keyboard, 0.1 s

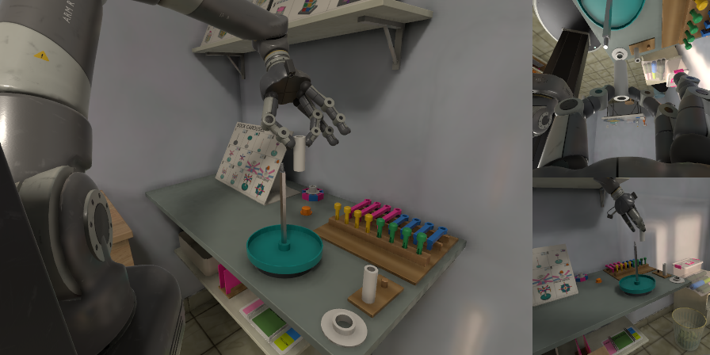R 65 118 592, 19 83 -52, 96 -5 27, 19, tips 0 -22 175, 30 95 177, 0 20 177, -30 94 176. Base. Camera 444, -1 33 94, 100 4 0

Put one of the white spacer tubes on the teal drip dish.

> a10 r6 w10 e2 x15
